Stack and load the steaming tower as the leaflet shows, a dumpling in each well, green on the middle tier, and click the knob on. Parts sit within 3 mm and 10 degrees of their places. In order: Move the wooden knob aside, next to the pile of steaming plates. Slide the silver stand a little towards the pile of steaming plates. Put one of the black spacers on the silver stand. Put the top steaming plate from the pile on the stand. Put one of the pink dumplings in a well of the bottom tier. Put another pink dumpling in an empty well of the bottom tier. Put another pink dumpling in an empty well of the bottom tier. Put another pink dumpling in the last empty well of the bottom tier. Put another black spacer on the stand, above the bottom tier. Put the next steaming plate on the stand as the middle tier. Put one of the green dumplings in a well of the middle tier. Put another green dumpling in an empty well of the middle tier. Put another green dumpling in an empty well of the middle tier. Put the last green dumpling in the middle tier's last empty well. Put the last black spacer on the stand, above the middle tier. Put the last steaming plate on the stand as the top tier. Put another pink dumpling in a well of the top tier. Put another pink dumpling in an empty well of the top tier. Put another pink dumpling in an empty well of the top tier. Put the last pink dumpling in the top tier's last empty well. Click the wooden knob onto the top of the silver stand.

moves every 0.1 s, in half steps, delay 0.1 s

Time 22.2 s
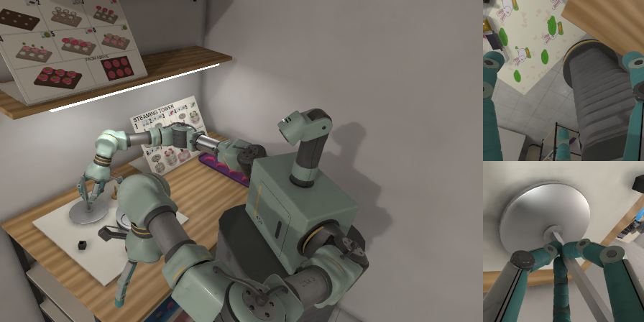C533 R381708468473587459452451427005t500490649i509502641m488502641e463655519 L470655356500600500456500590142t500582647i571459647m429459647e518605305

R515484480t500492498
R515484480t500498497i489500494m515500492
R514486478t500505499
R514488478t500507500m515502493
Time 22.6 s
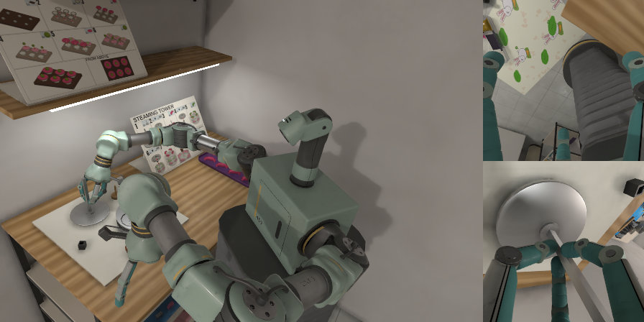C533 R383707465473587459452451428008t500485646i509500640m488499641e464655519 L470655356500600500456500590142t500582647i571459647m429459647e518605305

R513488481
R511490486
Rt500504500
Rt500506499
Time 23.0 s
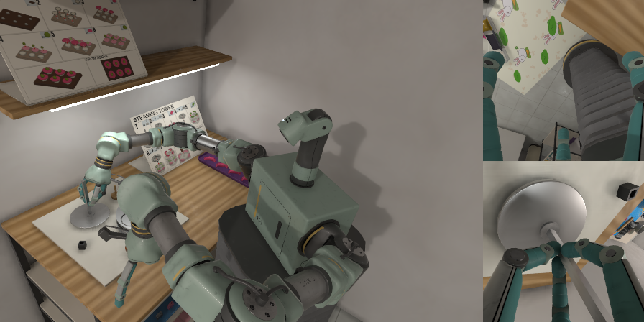C533 R384706462473587459452451428006t500488647i509501640m488500641e464655519 L470655356500600500456500590142t500582647i571459647m429459647e518605305

Rt500508498
Rt500508497
Rt500508496i488498493m514499492
Rt500507495
R504490498t500499499i506504500m496503499
Rt500498499i507504499m493504499
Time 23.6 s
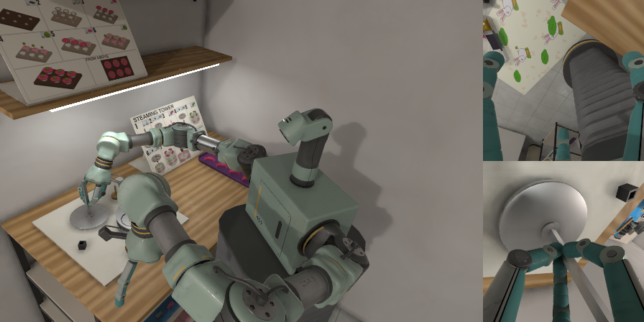C533 R384706462473587459452451428006t500491646i510502641m488502641e464655519 L470655356500600500456500590142t500582647i571459647m429459647e518605305

Rt500497499i507505499m494505499
R504502498t500499499i507504498m494505498
Rt500501500i508505500m493504499
Ri512508504m489507503
